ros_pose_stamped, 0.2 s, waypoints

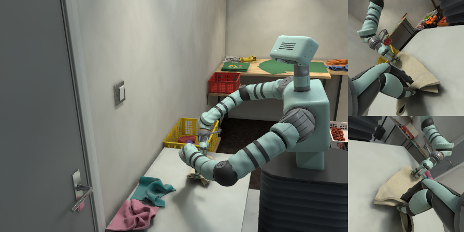R 478 -105 153, 0 8 -100, 0 100 8, 2, tips 14 27 105, 19 41 105, 4 43 104. L 474 62 155, 0 -8 -100, -1 100 -8, 5, tips 13 -26 106, 23 -42 105, 4 -45 106. Base. Camera 154 1423 997, 28 -89 -36, -96 -29 -3
right_pose: {position: {x: 0.4782, y: -0.1051, z: 0.1534}, orientation: {x: 0.000, y: 0.999, z: 0.040, w: 0.001}}
right_gripper: {position: 0.0024}
right_thumb: {thumb_x: 0.0135, thumb_y: 0.0272, thumb_z: 0.1050}
right_index: {index_x: 0.0185, index_y: 0.0413, index_z: 0.1052}
right_middle: {middle_x: 0.0045, middle_y: 0.0430, middle_z: 0.1044}
left_pose: {position: {x: 0.4735, y: 0.0623, z: 0.1546}, orientation: {x: -0.003, y: 0.999, z: -0.042, w: 0.001}}
left_gripper: {position: 0.0045}
left_thumb: {thumb_x: 0.0133, thumb_y: -0.0264, thumb_z: 0.1056}
left_index: {index_x: 0.0230, index_y: -0.0420, index_z: 0.1051}
left_middle: {middle_x: 0.0041, middle_y: -0.0451, middle_z: 0.1056}
base: {forward: 0.0000, left: 0.0000, turn_left: 0.000}

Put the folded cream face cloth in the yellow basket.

right_pose: {position: {x: 0.4755, y: -0.1021, z: 0.1658}, orientation: {x: 0.000, y: 1.000, z: 0.031, w: -0.003}}
right_gripper: {position: 0.0000}
right_thumb: {thumb_x: 0.0152, thumb_y: 0.0506, thumb_z: 0.0960}
right_index: {index_x: 0.0156, index_y: 0.0268, index_z: 0.0979}
right_middle: {middle_x: 0.0038, middle_y: 0.0378, middle_z: 0.1022}
left_pose: {position: {x: 0.4730, y: 0.0601, z: 0.1659}, orientation: {x: 0.002, y: 0.999, z: -0.033, w: -0.001}}
left_gripper: {position: 0.0000}
left_thumb: {thumb_x: 0.0154, thumb_y: -0.0526, thumb_z: 0.0956}
left_index: {index_x: 0.0160, index_y: -0.0295, index_z: 0.0989}
left_middle: {middle_x: 0.0043, middle_y: -0.0388, middle_z: 0.1020}
